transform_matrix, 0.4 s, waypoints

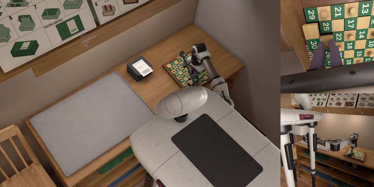R 512 -500 72, -1 1 -100, 100 1 -1, 11. Base. Camera -209 531 1593, 44 -37 -82, -62 -78 3
matrix: -0.014 1.000 -0.006 0.512 1.000 0.014 0.009 -0.500 0.009 -0.006 -1.000 0.072; gripper: 0.011
base: 0.000 0.000 0.000

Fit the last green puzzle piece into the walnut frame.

matrix: -0.017 1.000 -0.006 0.512 1.000 0.017 0.006 -0.502 0.006 -0.006 -1.000 0.071; gripper: 0.000
